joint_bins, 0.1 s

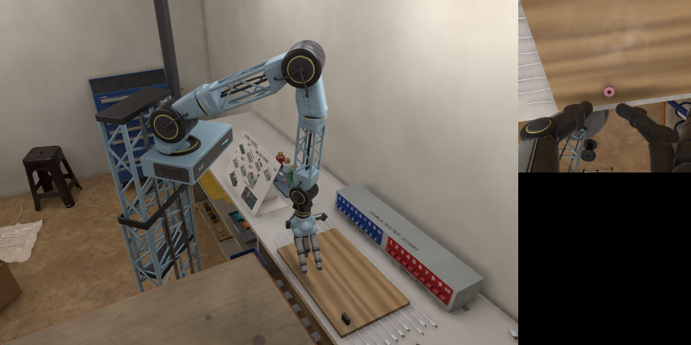R joints -4 59 2 124 21 -3 40, 524 46 116, -1 1 -100, 55 -83 -1, 35, tips 0 -30 176, 30 124 157, 0 28 178, -30 125 157. Torso joints 797. Base. Camera 758 -1016 1156, -30 79 -53, 94 34 -2

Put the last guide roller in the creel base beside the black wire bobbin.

130 134 129 124 127 127 127 58 128 128 128 128 128 128 128 128 128 128 128 128 128 128 128 128
